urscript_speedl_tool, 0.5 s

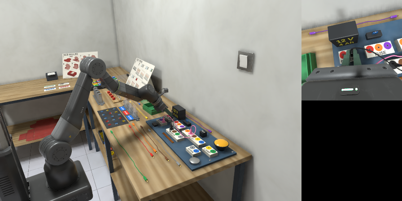R 85 621 1270, 60 78 18, 29 0 -96, 9. Base. Camera 1483, -2 38 92, 100 6 0

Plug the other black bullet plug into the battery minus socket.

speedl(in_tool([-0.028, 0.000, 0.029, 0.00, 0.00, 0.00]), a=5)
rq_move(255)
set_base([0.000, 0.000, 0.000])
